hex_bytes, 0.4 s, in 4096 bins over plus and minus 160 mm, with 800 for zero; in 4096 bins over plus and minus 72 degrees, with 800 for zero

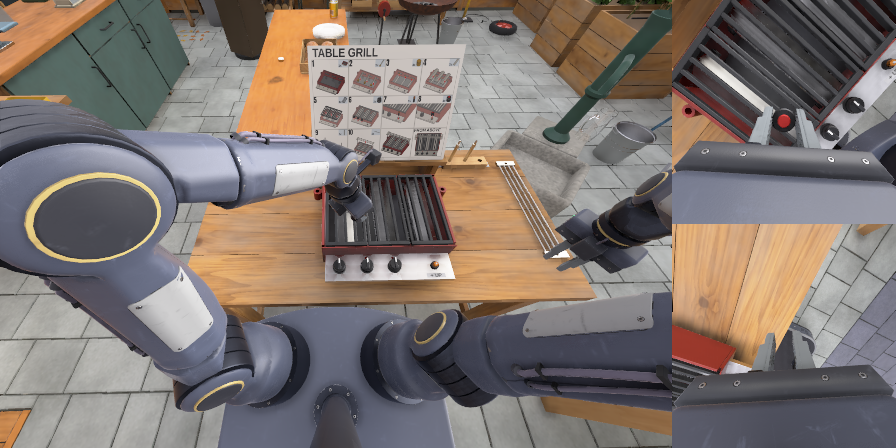R 495 492 211, 0 100 0, 52 0 -86, 22. L 55 503 349, 27 94 20, 59 0 -81, 29. Base. Camera 1504, 0 85 53, 100 0 0

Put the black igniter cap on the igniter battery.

802804802800800800CC5A81CE49007997F892FFDD800800800
